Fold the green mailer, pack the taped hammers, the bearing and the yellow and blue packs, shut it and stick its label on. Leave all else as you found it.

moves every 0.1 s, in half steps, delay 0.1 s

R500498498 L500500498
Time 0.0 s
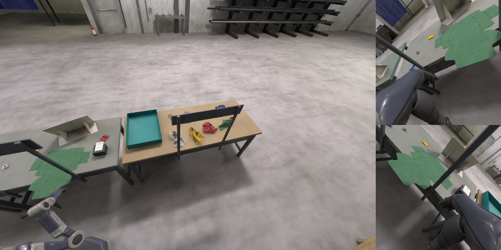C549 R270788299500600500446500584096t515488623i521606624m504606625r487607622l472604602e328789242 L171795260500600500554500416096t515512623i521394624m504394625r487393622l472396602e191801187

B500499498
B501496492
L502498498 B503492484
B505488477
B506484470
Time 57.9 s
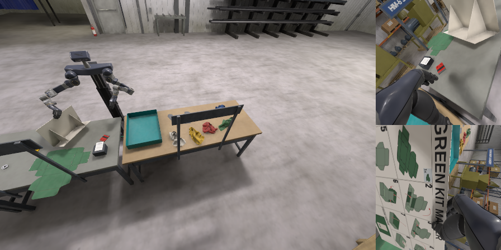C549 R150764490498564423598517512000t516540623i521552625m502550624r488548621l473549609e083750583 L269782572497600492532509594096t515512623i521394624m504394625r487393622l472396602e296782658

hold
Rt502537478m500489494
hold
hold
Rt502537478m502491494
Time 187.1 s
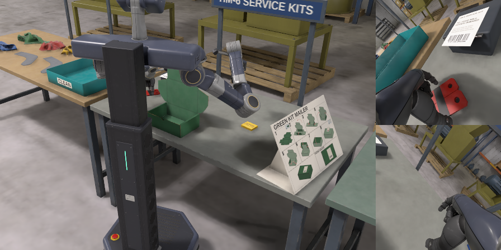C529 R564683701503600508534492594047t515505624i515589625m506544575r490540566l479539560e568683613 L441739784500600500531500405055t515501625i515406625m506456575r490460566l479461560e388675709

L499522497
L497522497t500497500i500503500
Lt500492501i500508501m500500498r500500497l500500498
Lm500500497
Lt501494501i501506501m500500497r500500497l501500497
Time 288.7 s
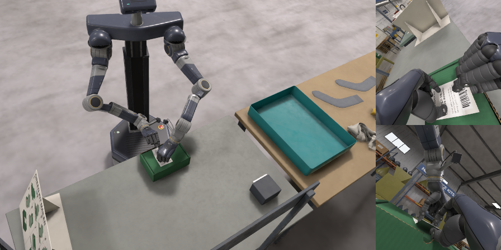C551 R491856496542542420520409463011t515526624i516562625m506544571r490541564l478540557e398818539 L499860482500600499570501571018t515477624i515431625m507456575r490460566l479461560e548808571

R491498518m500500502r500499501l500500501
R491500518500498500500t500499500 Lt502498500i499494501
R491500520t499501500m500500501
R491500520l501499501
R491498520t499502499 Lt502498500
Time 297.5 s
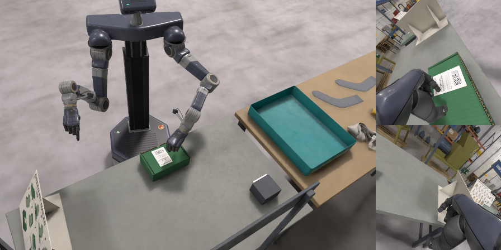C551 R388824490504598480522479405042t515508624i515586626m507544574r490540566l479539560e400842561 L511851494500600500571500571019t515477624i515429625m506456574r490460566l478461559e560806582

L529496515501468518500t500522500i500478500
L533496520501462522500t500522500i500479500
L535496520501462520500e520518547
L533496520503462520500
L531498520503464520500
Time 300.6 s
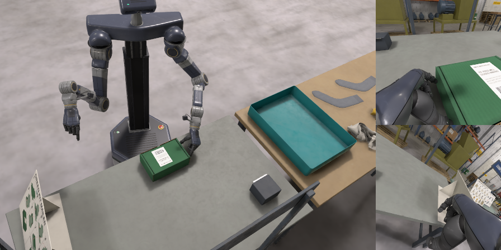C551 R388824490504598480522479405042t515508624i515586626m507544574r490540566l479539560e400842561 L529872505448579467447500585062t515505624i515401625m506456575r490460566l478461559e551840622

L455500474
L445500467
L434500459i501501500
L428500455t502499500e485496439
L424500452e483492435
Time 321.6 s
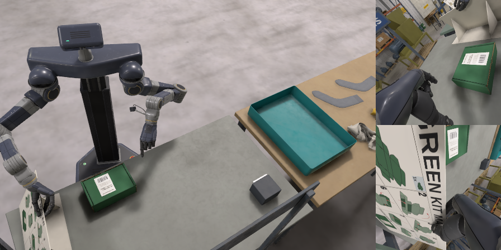C551 R375820381505557418580547538000t515537624i521551626m504552625r487551622l472552609e306801466 L475827476498599486516514598061t515505625i515401625m506456575r490460566l478461559e514818568

R441468475511500475500t506540476r502491496
R439468475511500475500t506540476i497473486m501490495
R443466475511500477500
R457456482509502482500e502474490
R475444489505502488500e503464486
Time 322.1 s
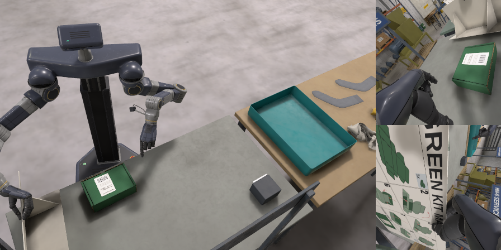C551 R359813374519563425588523542000t516538624i521550626m503550624r487549622l472549609e306800466 L474827476498599486516514598061t515505625i515401625m506456575r490460566l478461559e514818568

R488436497e503462488
R498432502e502458490
R502428504
R500428504
R500428502
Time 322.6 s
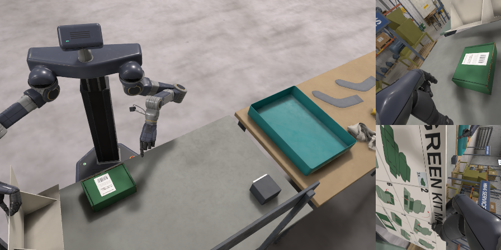C551 R356796373522563426589517542000t516538624i521550626m503549624r487548622l472549609e306789463 L474827476498599486516514598061t515505625i515401625m506456575r490460566l478461559e514818568

R500434502
R500458504
Rt504541475i497473485m501493496
hold
hold
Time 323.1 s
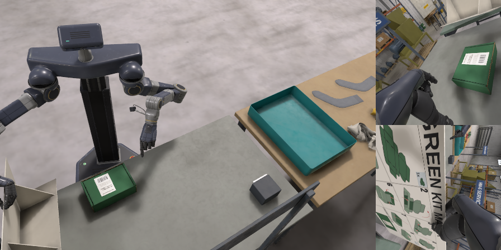C551 R356783373522563426589517542000t516539624i521550626m503549624r487548622l472549609e308781461 L475827476498599486516514598061t515505625i515401625m506456575r490460566l478461559e514818568

hold
hold
B499504501
B497511504
B495518507
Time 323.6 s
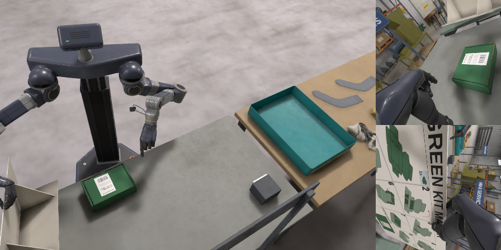C551 R356784372522563426589517542000t516539623i521551626m503550624r487548622l472549609e309781461 L475827476498599486515514598061t515505625i515401625m506456575r490460566l478461559e514818568

Rt503540476 B492525510
B490532513
B488539515
B487545517
L502500502 B485550519
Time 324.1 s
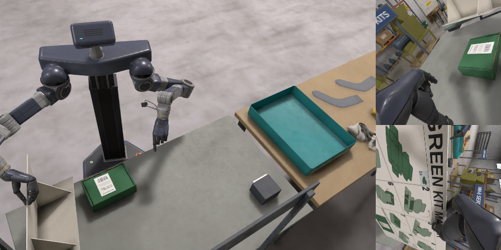C551 R378783379525563427587517545000t516539623i521551626m503550624r487548622l472549609e327781465 L492827487499599486511514598061t515505625i515401625m506456575r490460566l478461559e527818581

R504496504 B484554521
B482558523
B481562524
B480565525
B480566526
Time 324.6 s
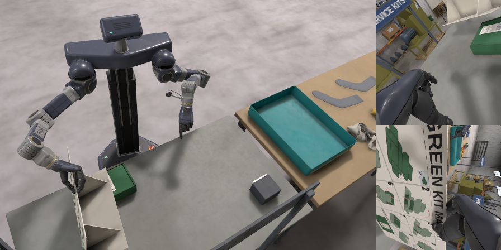C551 R420784393531563429583517552000t516539623i521551626m503550624r487548622l472549609e362781475 L525827510500599486503514599061t515505625i515401625m506456575r490460566l478461559e553818607

B479567526
B479567526
B479566526
B480564525
B481562524
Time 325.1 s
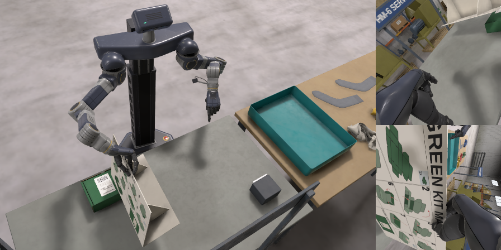C551 R465783413537563432578518560000t516539623i521551626m503550624r487548622l472549609e404781491 L559827539501599486494514599061t515505625i515401625m506456575r490460566l478461559e580818641

Rt502539476i497471484 B482559523
B483555521
B485551519
B487545518
B488539516
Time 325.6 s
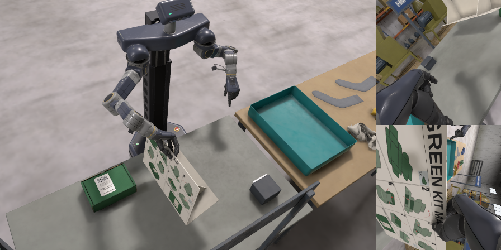C551 R511783439544563436572518567000t515539623i521551626m503550624r487548622l472549609e438781508 L592827573502599486485514598061t515505625i515401625m506456575r490460566l478461559e601818673

B490533513
B492527510
B494519507
B497512504
hold
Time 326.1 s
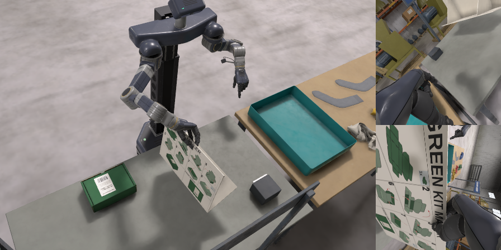C551 R532783453546563438569518570000t515539623i521551626m503550624r487548622l472549609e456781519 L607827591503599486480514597061t515505625i515401625m506456575r490460566l478461559e611818691

hold
hold
hold
hold
Rt501539476r502493496
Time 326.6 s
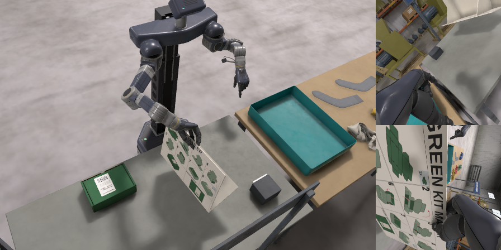C551 R532784453547563438569517570000t515539623i521551626m503550624r487548622l472549609e457781519 L607827591503599487480514597061t515505625i515401625m506456575r490460566l478461559e612818692

hold
hold
hold
R499504516500514504500r501494497
R500512532500530508500
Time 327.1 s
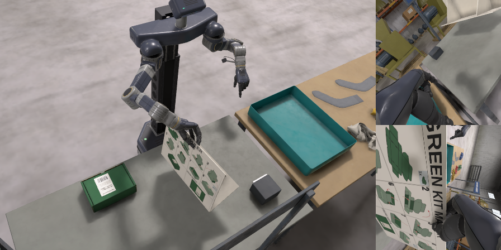C551 R533783453547563438569517570000t515539623i521551626m503550624r488548621l472549609e457781519 L607827591503599487480514597061t515505625i515401625m506456575r490460566l478461559e612818692

R496514538500534508500
R490514538502534504500
R486516537502536502500
R482518537500536500500e457508518
R480518537500534500500e459502518
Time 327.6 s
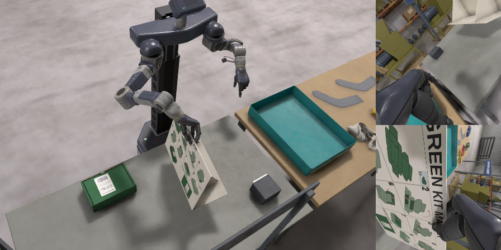C551 R530788461522566428586522546000t515539623i521551626m503550624r488548622l472549609e446786523 L607827591503599487480514597061t515505625i515401625m506456575r490460566l478461559e612818692

R480518537500534500500e469500515
R484518537500534500500e473496513
R484518535500536500500e482496509
R484516535500536500500e490494506
R486518535500536500500e496492502
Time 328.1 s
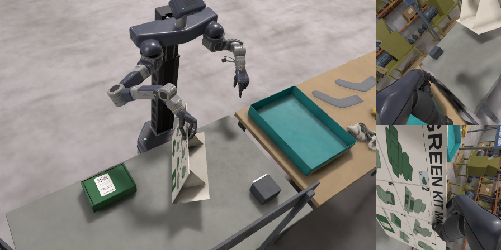C551 R525794470499566425596522518000t515539623i521551626m503550624r488548622l472549609e438786527 L607827591503599487480514597061t515505625i515401625m506456575r490460566l478461559e612818691

R486518535500536500500e498486500
R488516535500536498500
R488516533500536500500
R490518534502534500500
R490518532500534500500t501539477i497470483
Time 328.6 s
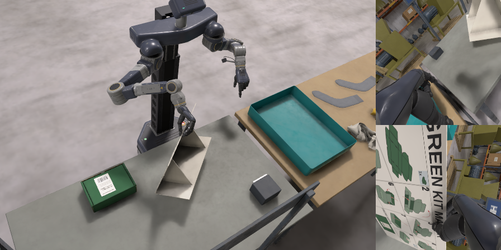C551 R520800480472566430596522481000t515539623i521551626m503550624r488548622l472549609e438783527 L607827591503599487480514597061t515505625i515401625m506456575r490460566l478461559e612818691

R491520530500534500500
R495524526500528500500
R497532518500520502500
R506538502504510504500
R521538489508502508500e531502487
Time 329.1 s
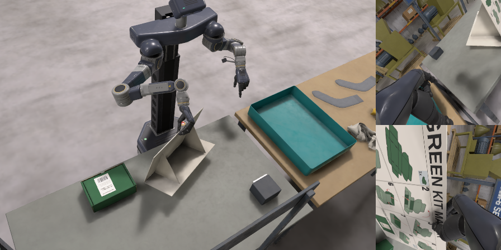C551 R518807487454566441587522456000t515539623i521551626m503550624r488548622l472549609e444783524 L607827591503599487480514597061t515505625i515401625m506456575r490460566l478461559e612818691

R535532476509500514500e553492481
R546526468513500519500e569488477
R550524466515500521500
R550524468515498521500
R548526468515498521500
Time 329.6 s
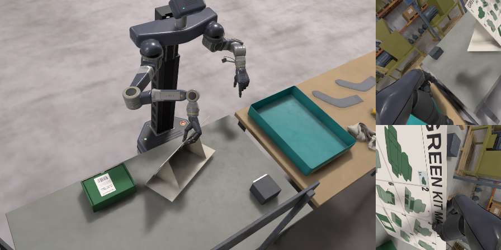C551 R527816480443564449582539458000t515539623i521551626m503550624r488548622l472549609e459782519 L608827591503599487480514597061t515505625i515401625m506456575r490460566l478461559e612818691

R541526470513500519500
R525516483507500512500
hold
hold
hold
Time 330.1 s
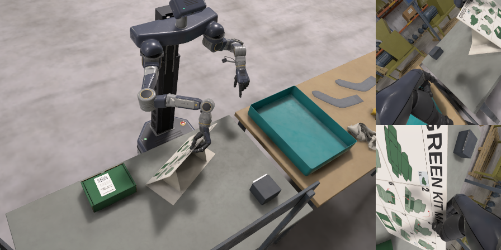C551 R536821474435561455576554463000t515539623i521551626m503550624r488548622l472549609e474782517 L608827591503599487480514597061t515505625i515401625m506456575r490460566l478461559e612818692

hold
hold
hold
R498500500
hold
hold
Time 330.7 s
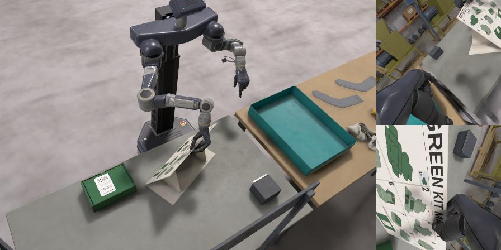C551 R536821474435561454576553463000t515539623i521551626m503550624r488548622l472549609e474782517 L608827592503599487480514597061t515505625i515401625m506456575r490460566l478461559e612818692

hold
Rt499521491i498484493m501496498r500497498
Rt500501500i500501500m500499500r500500501
Rt500499500i499502500m500502500r500502500l500502500
Rt499498499i497503500m500503500r500503500l500503500
Rt499498499i499503500m500504500r500505500l500505500
Rt499493500i499511500m500509501r501508500l500512500
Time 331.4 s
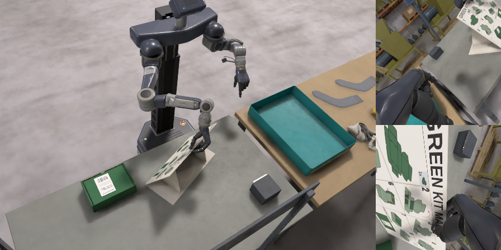C551 R536822474435561454576553463002t515536624i521553626m503552624r488550622l472551609e474782517 L608827592503599487480514597061t515505625i515401625m506456575r490460566l478461559e612818691

Rt500485500i500518500m500514500r500518501l500516500
Rt500479501i500521500m500519501r500526500l500520501
Rt500477501i500523500m501520501r499527500l500525500
Rt500486500i500515499m501519500l500517500
Rt500494500i500508499m501512500l501509499
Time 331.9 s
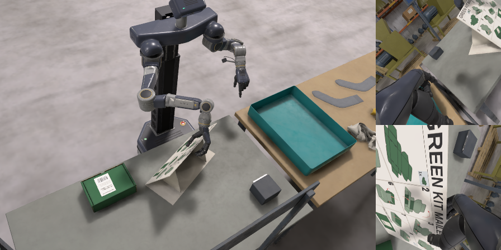C551 R536822473435561454576553463053t515511625i521581626m503577626r488581622l472581610e474782517 L608827591503599487480514597061t515505625i515401625m506456575r490460566l478461559e612818691

Rl501504499
hold
Rl500502500
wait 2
R498498502
R500496500
R506478494
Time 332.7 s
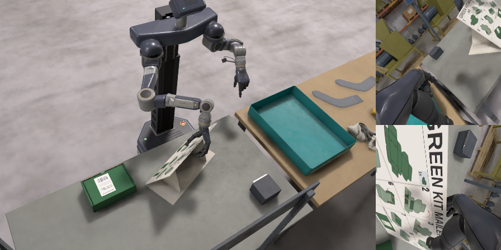C551 R536821473435561454576553463062t515508625i521585625m504585625r488586622l472588609e474782517 L607827591503599487480514597061t515505625i515401625m506456575r490460566l478461559e612818691

R521450485
R527430481e536456504
R525422483
R517418489
R508416496
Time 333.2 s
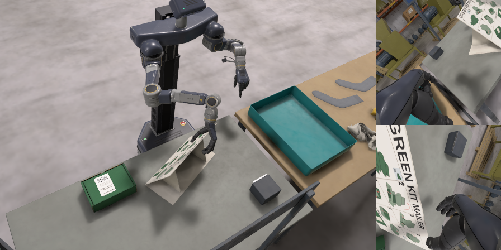C551 R542806469435561455576553463062t515508625i521585625m504585625r488586622l472588609e481774518 L608827591503599487480514597061t515505625i515401625m506456575r490460566l478461559e612818691

R489428514
R466452536
R449478552e446488497
R441498559e440498497
R439510561e438508499
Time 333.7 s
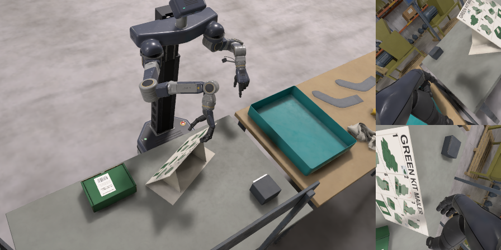C551 R535792477435561454576553463062t515508625i521586625m504585625r488586622l472588609e477766518 L608827592503599487480514597061t515505625i515401625m506456575r490460566l478461559e612818692

R441516561e436494505
R443514561e435478511
R441514563
R441516563
R441516563
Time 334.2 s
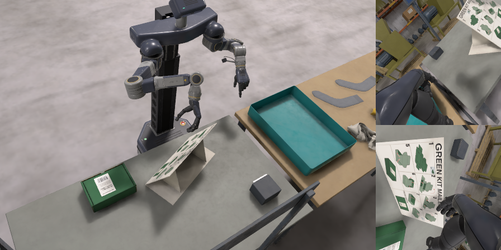C551 R521795492435560454576553463062t515508625i521586625m504585625r488586622l472588609e460764520 L608827591503599487480514597061t515505625i515401625m506456575r490460566l478461559e612818691

R441516563
R441514563
R454510548
R477506523
hold
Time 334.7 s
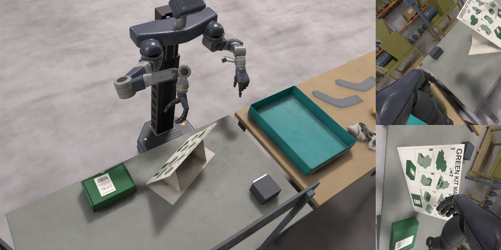C551 R506799508435561454576553463062t515508625i521586625m504585625r488586622l472588609e447769523 L607827592503599487480514597061t515505625i515401625m506456575r490460566l478461559e612818691

hold
hold
hold
hold
hold
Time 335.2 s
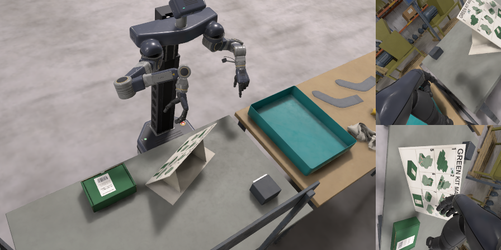C551 R506800508435561454576553463062t515508625i521586625m504585625r488586622l472588609e447769523 L607827591503599487480514597061t515505625i515401625m506456575r490460566l478461559e612818691

hold
hold
hold
hold
hold
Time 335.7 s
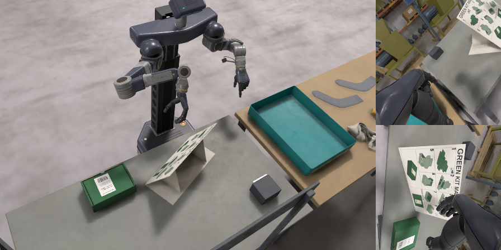C551 R506800508435561454576553463062t515508625i521586625m504585625r488586622l472588609e447769523 L607827591503599487480514597061t515505625i515401625m506456575r490460566l478461559e612818691

hold
hold
hold
hold
hold
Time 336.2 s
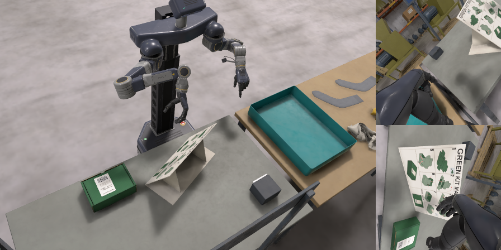C551 R506800508435561454576553463062t515508625i521586625m504585625r488586622l472588609e447769523 L607827591503599487480514597061t515505625i515401625m506456575r490460566l478461559e612818691

done
